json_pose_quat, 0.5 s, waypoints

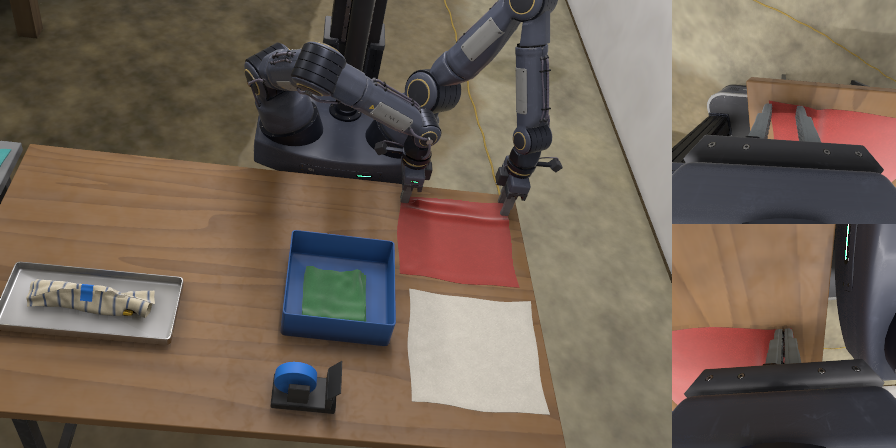R 251 163 14, 0 0 -100, -100 0 0, 2. L 241 420 14, 0 0 -100, 100 0 0, 34. Base. Camera 1533 -121 1248, -68 7 -73, -3 99 12
{"right": {"position": [0.251, 0.163, 0.014], "rotation": [0.000, 0.708, -0.706, -0.002], "gripper": 0.002}, "left": {"position": [0.241, 0.420, 0.014], "rotation": [0.001, 0.707, 0.707, 0.001], "gripper": 0.034}, "base": [0.000, 0.000, 0.000]}

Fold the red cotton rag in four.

{"right": {"position": [0.251, 0.163, 0.012], "rotation": [-0.001, 0.708, -0.706, 0.002], "gripper": 0.003}, "left": {"position": [0.241, 0.420, 0.018], "rotation": [0.000, 0.707, 0.707, 0.000], "gripper": 0.042}}
